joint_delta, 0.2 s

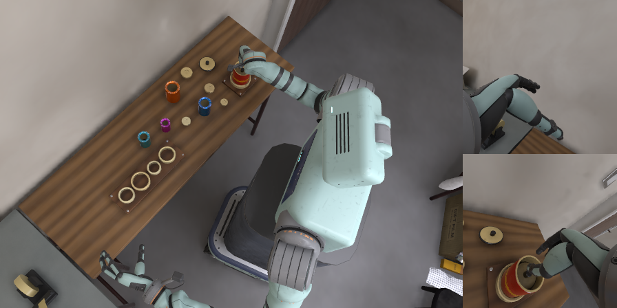R joints -2 23 5 108 20 -102 99, 383 -448 138, 12 -2 -99, 39 -92 7, 14, tips 13 21 104, 13 58 105, 6 36 62. L joints -17 31 24 126 81 -34 41, 400 368 381, 67 -68 -28, -73 -57 -37, 81, tips 13 10 103, 18 -89 104, 3 -89 105. Torso joints 387. Base. Camera 202 380 1448, 4 -33 -94, -91 -40 10

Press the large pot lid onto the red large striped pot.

R508482495464436564562499t500500500i500500500m500500500 B500500500
